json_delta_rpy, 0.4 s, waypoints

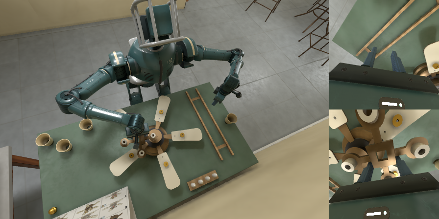R 420 -226 185, -1 0 -100, -13 -99 0, 60. L 374 303 195, 0 0 -100, 57 -82 0, 40. Base. Camera 653 -261 1024, -36 25 -90, 37 92 11

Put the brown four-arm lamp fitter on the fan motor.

{"right": {"position": {"x": -3.7, "y": 86.0, "z": 2.8}, "rotation": {"roll": 0.1, "pitch": -0.3, "yaw": 7.8}, "grip": 0.45}, "left": {"position": {"x": -0.6, "y": 0.3, "z": 0.2}}}
